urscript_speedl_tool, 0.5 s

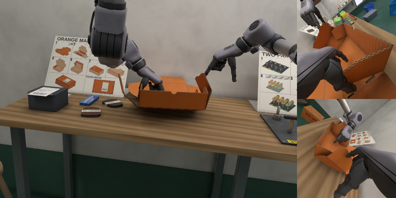R 299 198 1014, -1 98 21, -96 -7 27, 71, tips 15 -12 123, 26 106 124, 5 44 75, -11 40 66, -27 38 60. L 31 307 1000, 0 100 0, -100 0 0, 49, tips 14 -3 125, 24 -90 126, 5 -44 74, -11 -41 66, -27 -38 59. Base. Camera 371, 2 29 96, 100 -6 0

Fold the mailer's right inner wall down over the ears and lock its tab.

speedl(in_tool([-0.002, 0.000, -0.007, 0.00, 0.00, 0.00]), a=5) # right
rq_move(137) # right
set_thumb([0.000, 0.034, -0.007]) # right
set_index([-0.004, -0.040, -0.012]) # right
set_middle([0.000, 0.000, 0.000]) # right
set_ring([0.000, 0.000, 0.000]) # right
set_little([0.000, 0.000, 0.000]) # right
speedl(in_tool([-0.003, -0.029, 0.029, 0.00, 0.00, -0.22]), a=5) # left
rq_move(126) # left
set_thumb([0.000, 0.000, 0.000]) # left
set_index([0.000, 0.000, 0.000]) # left
set_middle([0.000, 0.000, 0.000]) # left
set_ring([0.000, 0.000, 0.000]) # left
set_little([0.000, 0.000, 0.000]) # left
set_base([0.000, 0.000, 0.000])
